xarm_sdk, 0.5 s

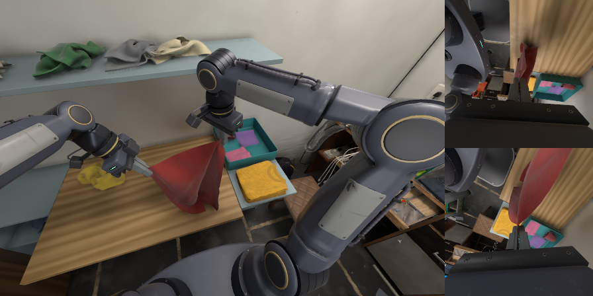R 403 -127 1214, 9 -8 -99, 82 57 3, 2. L 389 119 1158, -6 -42 -91, 100 0 -7, 2. Base. Camera 49 -22 1573, 65 -19 -73, -28 -96 0
right.set_servo_cartesian([402.7, -126.7, 1213.8, 178.3, 6.6, 124.3])
right.set_gripper_position(15)
left.set_servo_cartesian([388.6, 119.2, 1158.4, -175.9, 24.6, 91.8])
left.set_gripper_position(15)
base.move(0.0, 0.0, 0.0)

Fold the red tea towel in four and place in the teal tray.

right.set_servo_cartesian([394.0, -122.5, 1217.5, 180.4, -1.3, 107.2])
right.set_gripper_position(0)
left.set_servo_cartesian([387.7, 134.6, 1194.3, -175.4, 18.6, 91.6])
left.set_gripper_position(3)
